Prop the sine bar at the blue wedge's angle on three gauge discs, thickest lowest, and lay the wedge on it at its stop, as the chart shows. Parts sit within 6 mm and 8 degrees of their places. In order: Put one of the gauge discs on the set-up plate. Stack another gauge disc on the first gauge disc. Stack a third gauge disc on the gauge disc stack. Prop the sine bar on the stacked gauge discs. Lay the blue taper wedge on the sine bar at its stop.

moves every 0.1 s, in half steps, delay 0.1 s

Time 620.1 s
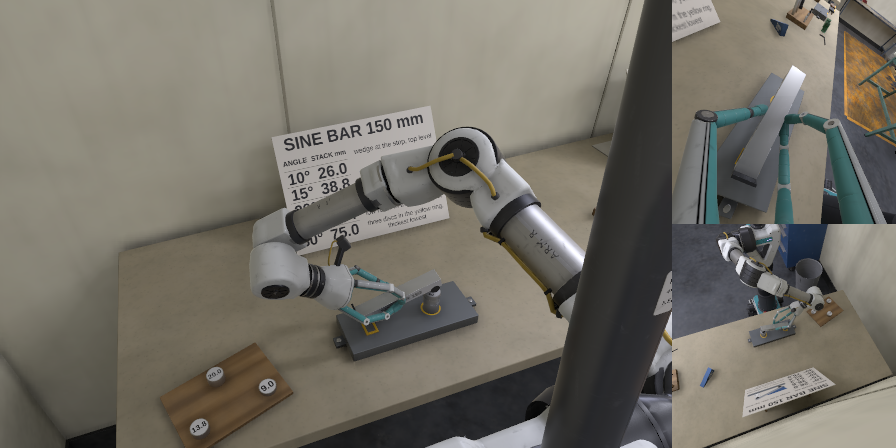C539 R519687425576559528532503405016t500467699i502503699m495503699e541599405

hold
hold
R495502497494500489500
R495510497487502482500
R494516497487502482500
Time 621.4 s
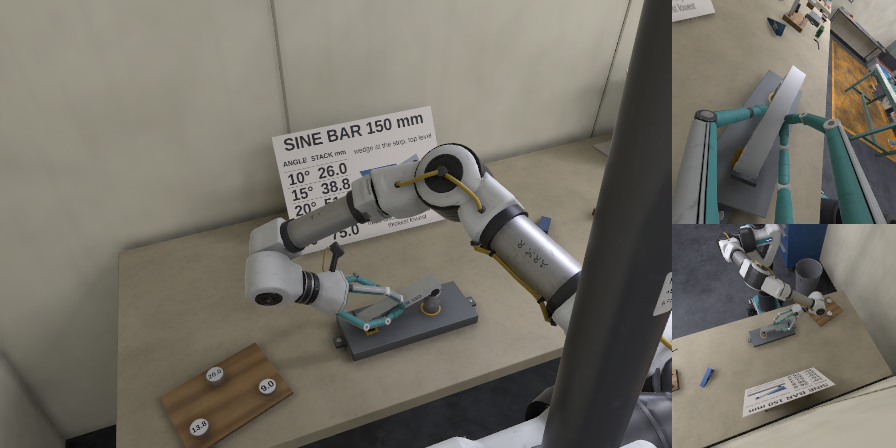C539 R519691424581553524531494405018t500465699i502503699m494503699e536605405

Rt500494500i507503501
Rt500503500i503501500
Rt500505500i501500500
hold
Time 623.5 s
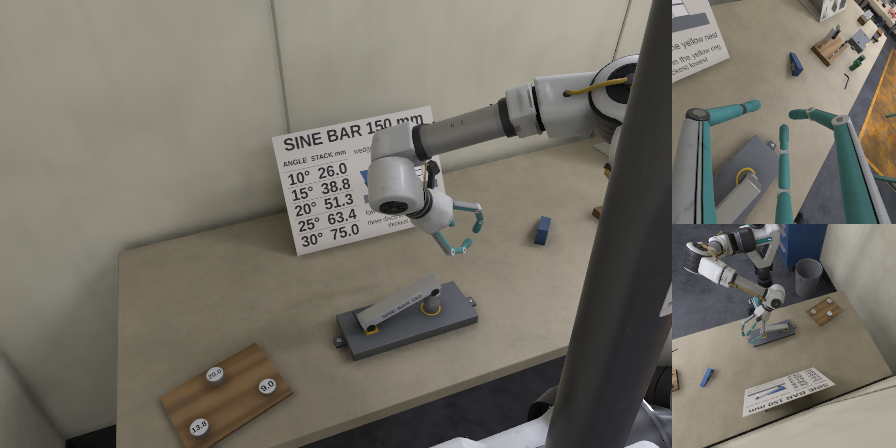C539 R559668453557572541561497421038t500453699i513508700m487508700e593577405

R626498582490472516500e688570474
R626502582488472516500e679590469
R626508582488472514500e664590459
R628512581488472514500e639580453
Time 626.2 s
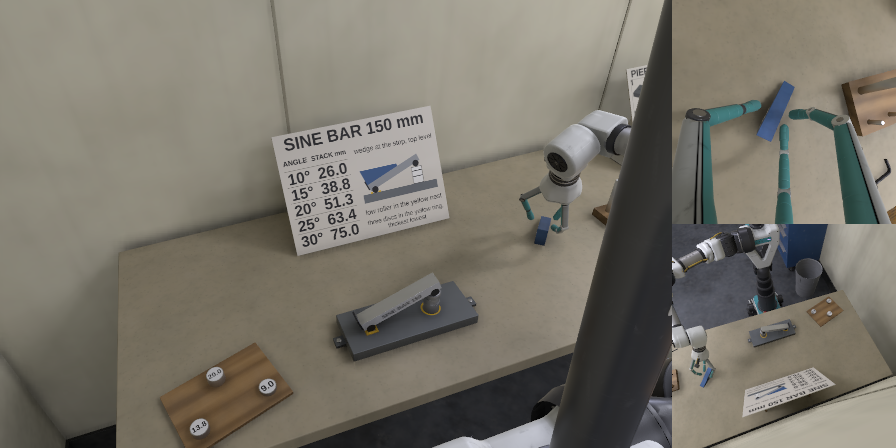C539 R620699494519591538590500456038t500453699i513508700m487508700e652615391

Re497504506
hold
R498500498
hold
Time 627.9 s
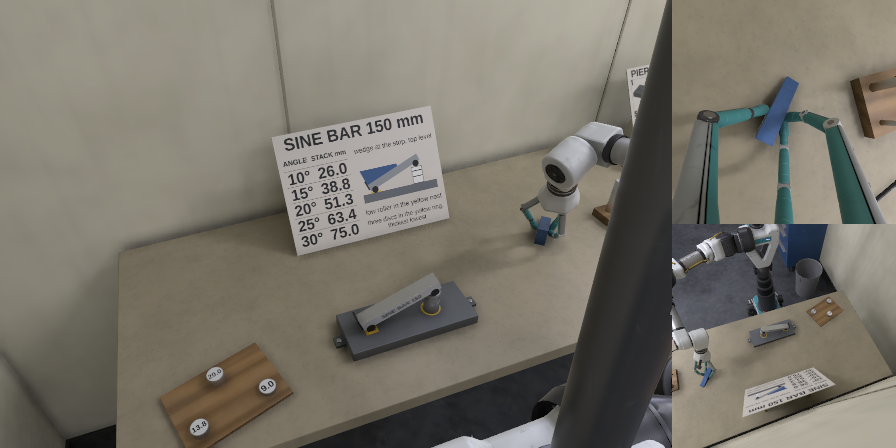C539 R620704494519591538590500456015t500468699i504502701m495502700e652615392

Rt500524493i469482482m531482483
Rt500534489i458476473m542476473
Rt500532489i459477473
Rt500532489
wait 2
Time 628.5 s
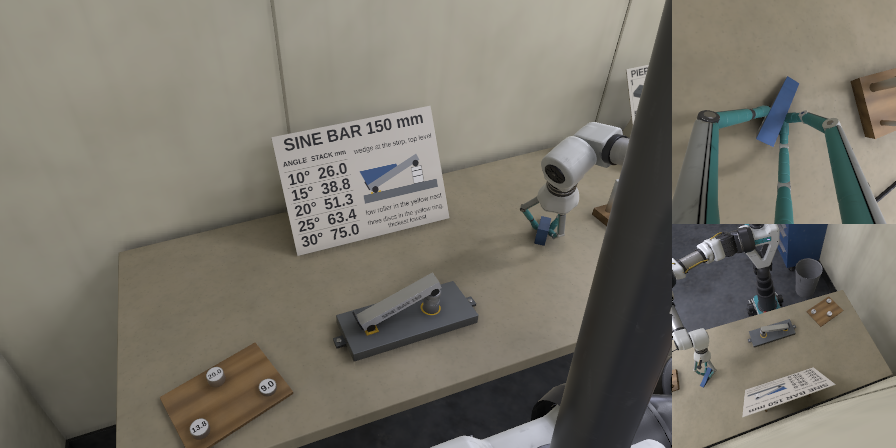C539 R620704494519591538590500456012t500470698i503502700m497502700e651615392

hold
hold
R499494496
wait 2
R497476496t500531490
R495456495
R484428488502502500500
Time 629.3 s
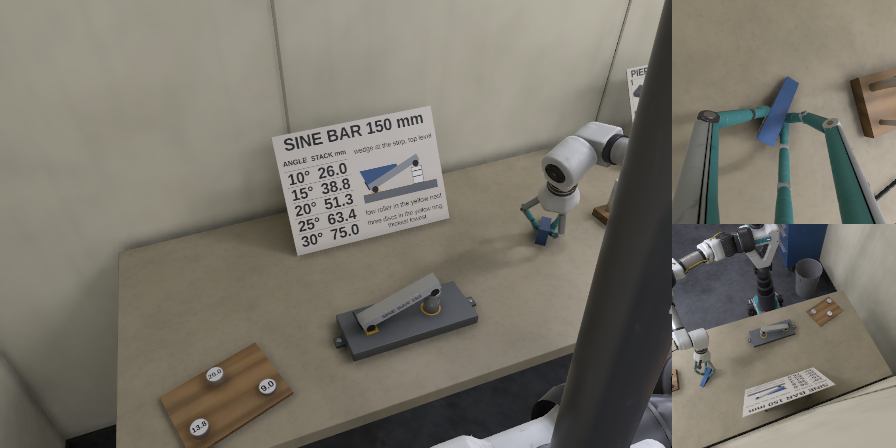C539 R620704494519591537590499456012t500471698i503502700m496502700e652615392

R469408478504506499500
R444396463506510499500
R422396450506514497500e484456504
R405408438505518495500
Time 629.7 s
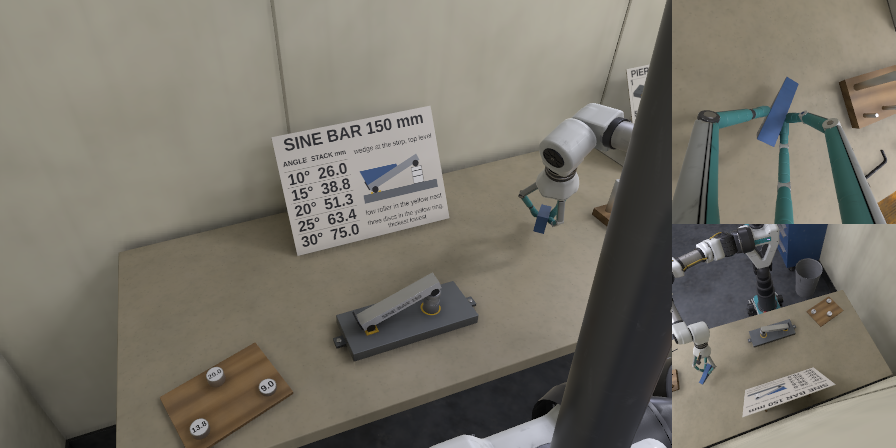C539 R615691491520590539588500453012t500471698i503502700m496502700e652612391

R393420430507520495500
R387434427507522495500
R383444425507524495500
R381454424507524493500e427452542
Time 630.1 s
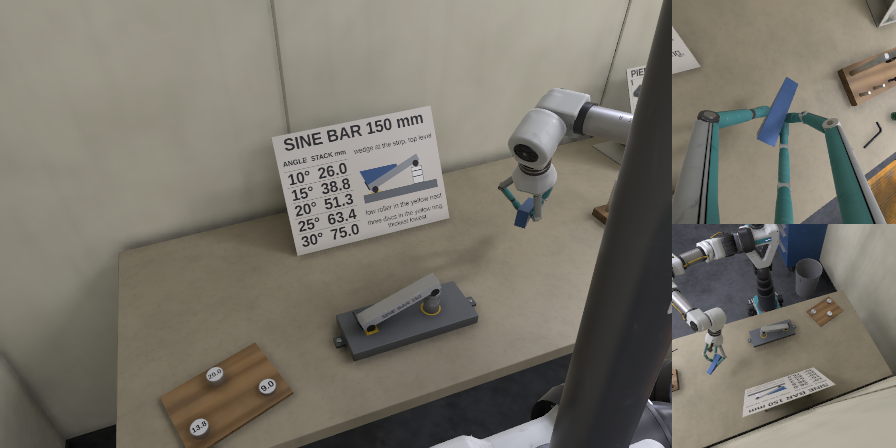C539 R599679480527588539583500444012t500471698i503502700m496502700e647604393

R376460422507524493500e415452546
R376466420507524493500e407452545
R376470420507524493500e397458546
R376476420507524493500e389462545
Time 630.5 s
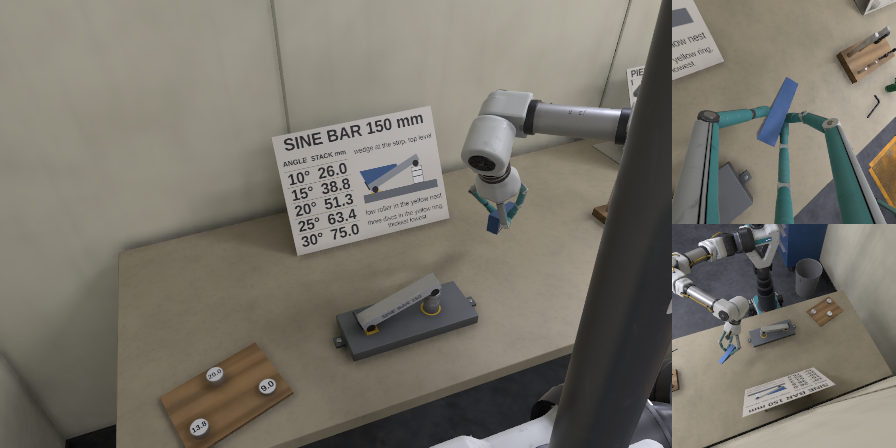C539 R580673468536585539574499433012t500471698i503502700m496502700e635596400

R376478420505524493500e381466543
R376482420505524493500
R374486420505526493500
R374490420505526491500
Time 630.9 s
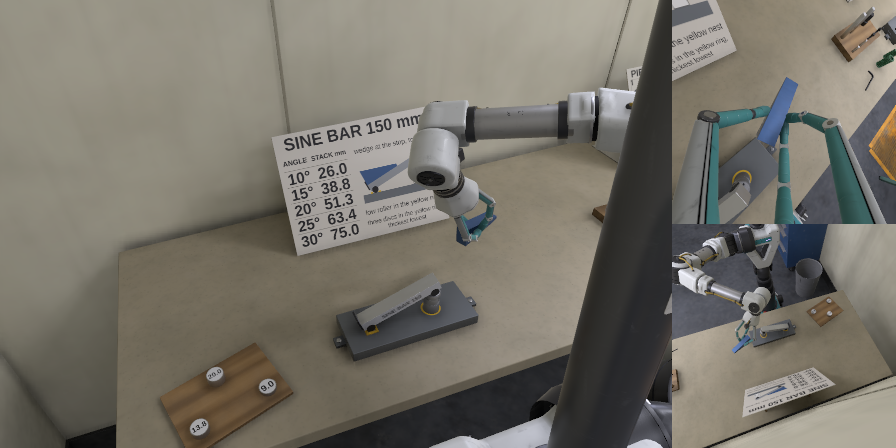C539 R561670456544582536565499424012t500471698i503502700m496502700e615590407

R374494420505524491500e351478518
R374496420505524491500e343474505
R376500420507524491500e340478496
R376504420505524491500e338480484
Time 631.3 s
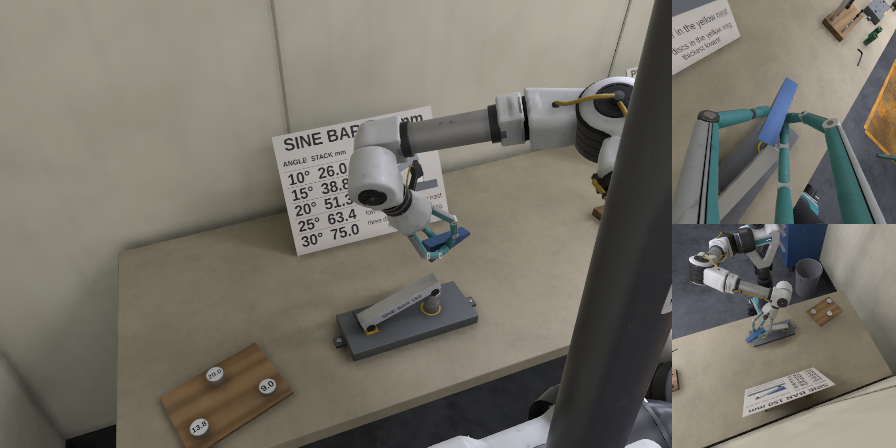C539 R542670443553579531553498415012t500471698i503502700m496502700e591586411

R376508422505524491500e342494479
R377514424505524491500e345512477
R379520424505524491500e349522470
R385532429503522494500e356526463
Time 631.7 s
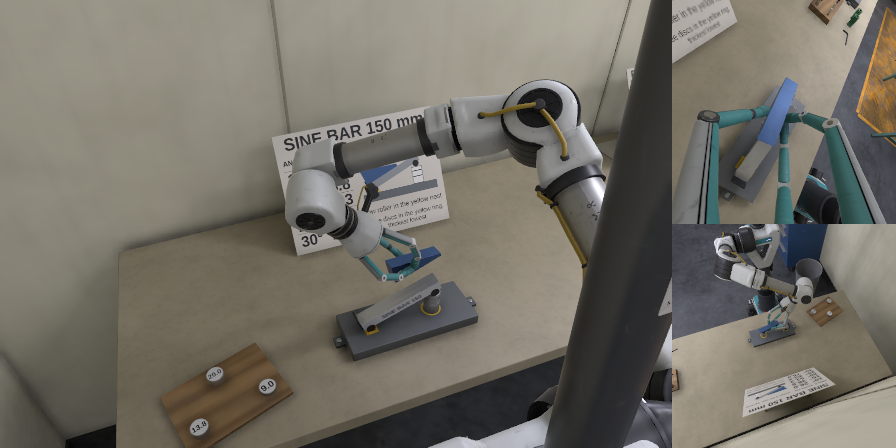C539 R522672431561575525541497409012t500471698i503502700m496502700e564584408

R396540435503520494500e374536465
R425546452503514495500e406546479
R453546468e442542490
R478536485502504500500e469532498
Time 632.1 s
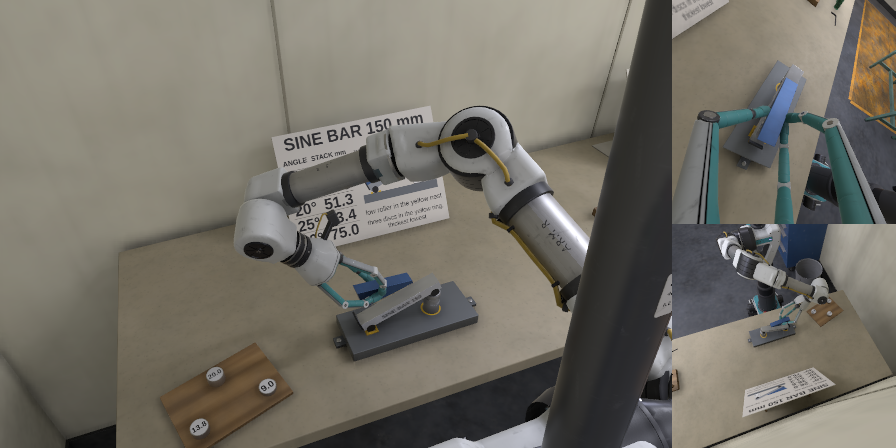C539 R507679421566572520531497405012t500471698i503502700m496502700e543590403

R493524493e486518500
R497510496
hold
hold
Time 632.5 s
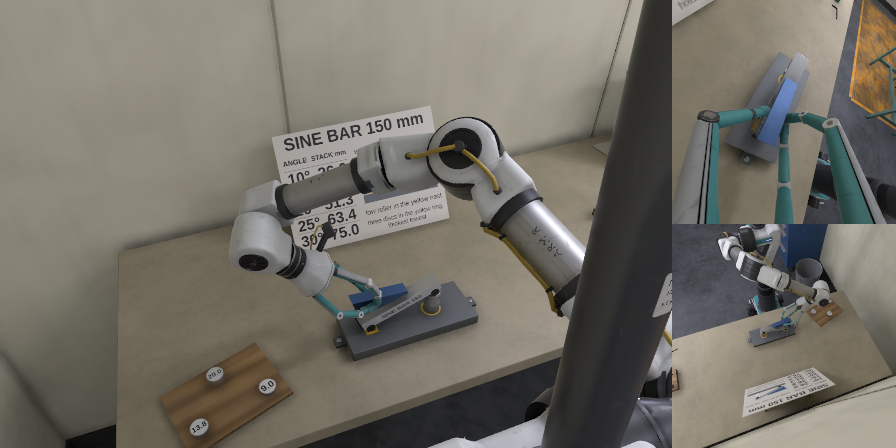C539 R506683420566573519530497405012t500471698i503502700m496502700e540594402

R499496496
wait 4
R497496496
hold
hold
R497506496501502492500
R495516497502502486500
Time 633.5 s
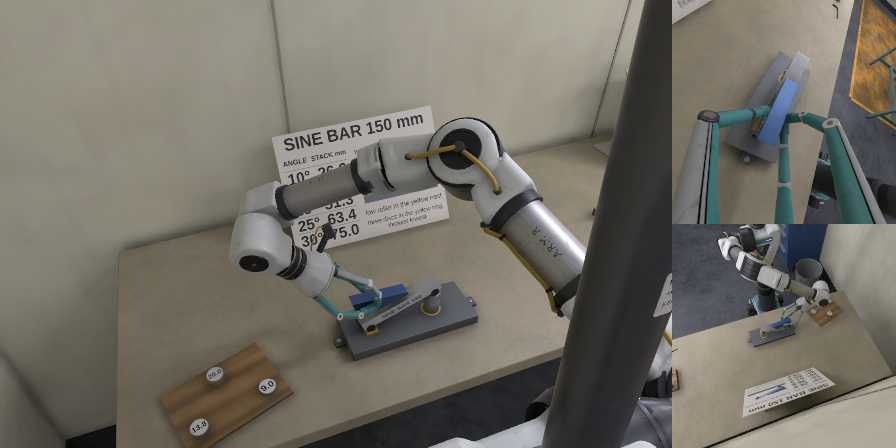C539 R506684420566573519530497405012t500471698i503502700m496502700e539594402

R494522497502502486500
R494516497
R497508496
hold
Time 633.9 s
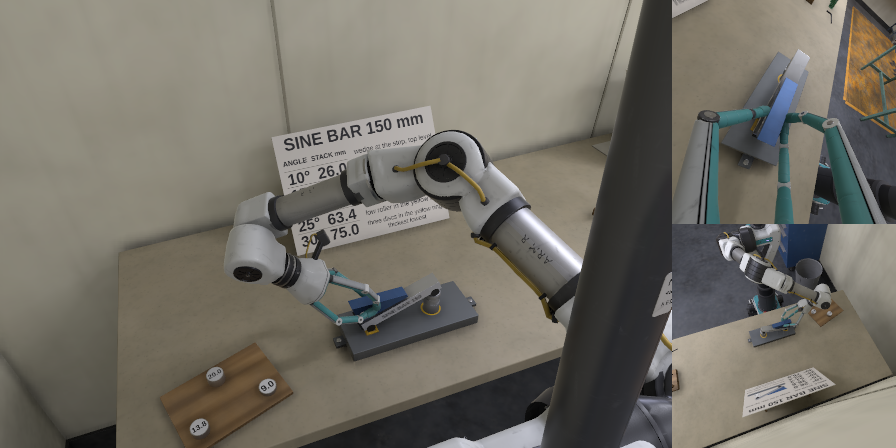C539 R505687420571568518529496404012t500471698i503502700m496502700e535598401

hold
hold
hold
R499498496500500500500t500484501i509505500m491505500
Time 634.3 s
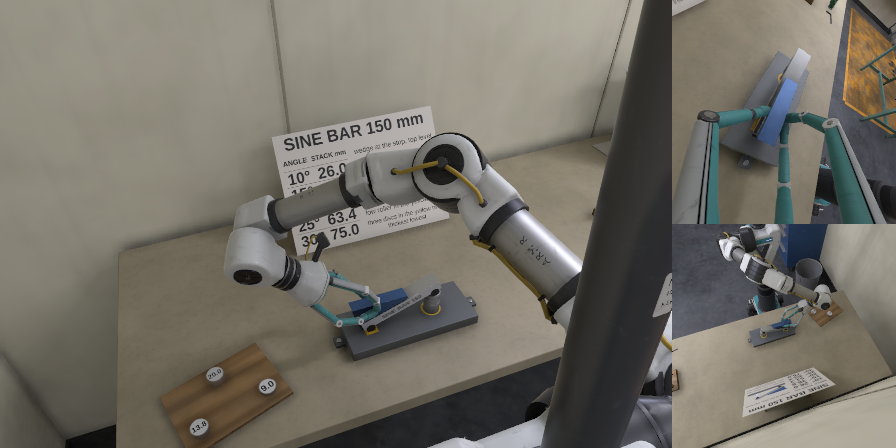C539 R506687420571568519529496404012t500471698i503502700m496502700e534599401

Rt500483501
Rt500482501i510506500m491506500
hold
Rt500499500
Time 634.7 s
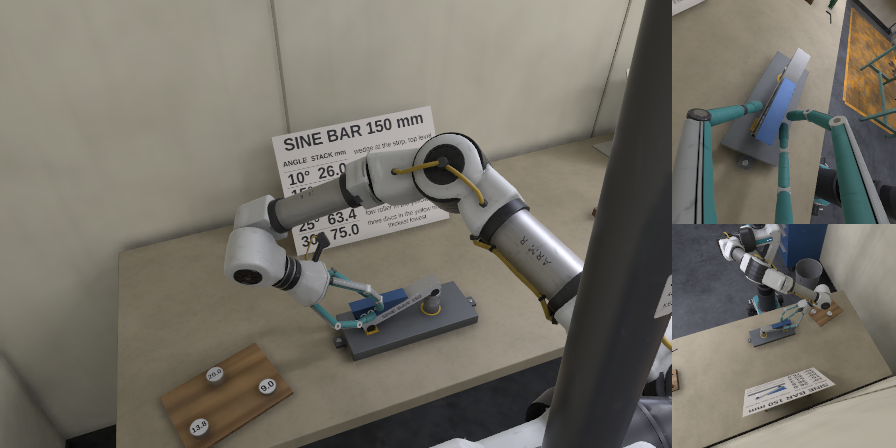C539 R506687420571568518529496404036t500454699i511507700m488507700e535599401

Rt500502500
hold
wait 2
R500478498t500510500i519511500m482511500
R498454498t500505500i524513500m477514500
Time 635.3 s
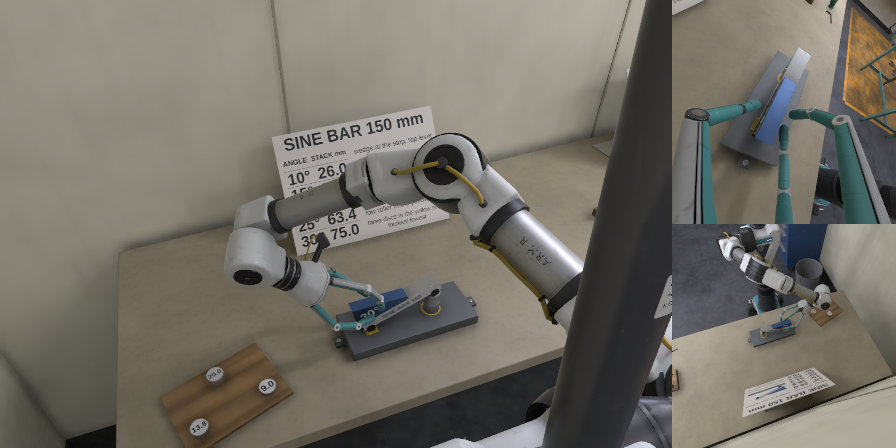C539 R506687420571568519529496404040t500454699i514508700m485508700e534599401

R487420496t500496500i524513500m477514500
R472398490t500487500i517510499m483510499
R447396483t500487500i513508500m487507500
R426408478m492504500e444474447
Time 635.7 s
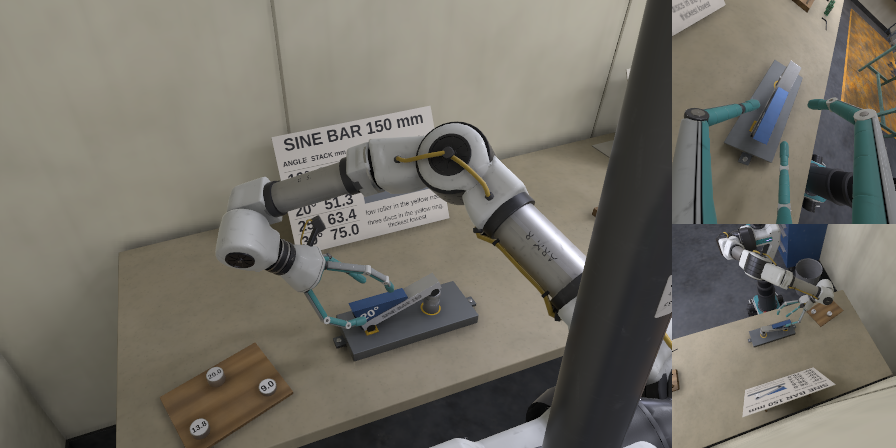C539 R503675420571568519529496404088t500449699i544525699m457525699e535594400

R420436477i503502500e431488441
R428460478e432496443
R447480483e448504457
R468490488e468504472
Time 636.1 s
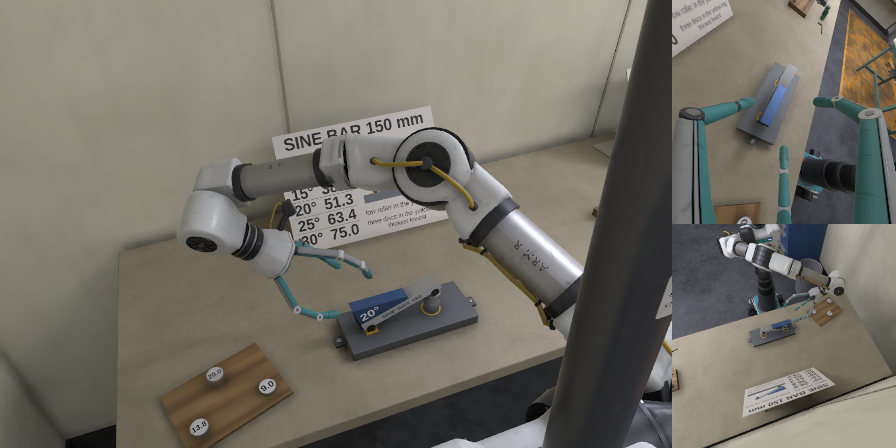C539 R492665416571568518529496404099t500444699i549528699m451528700e526590391

R483496494
hold
hold
hold
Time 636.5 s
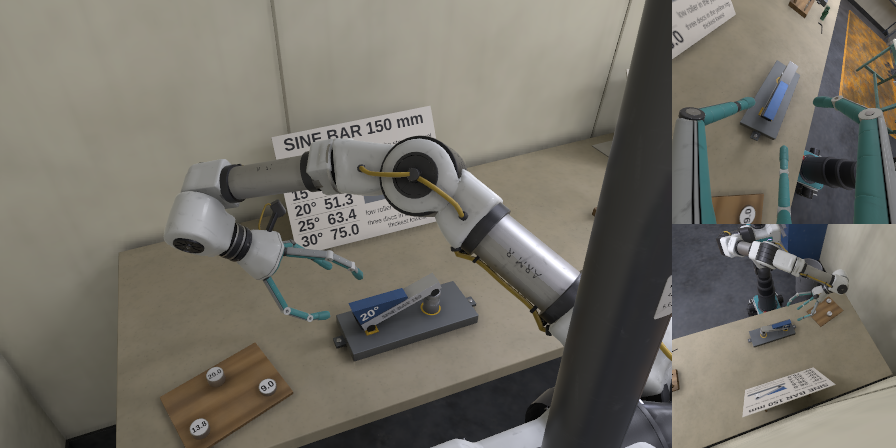C539 R488665416571568518529496404099t500444699i549528699m451528700e522590388

hold
hold
hold
R502498498
R504498499
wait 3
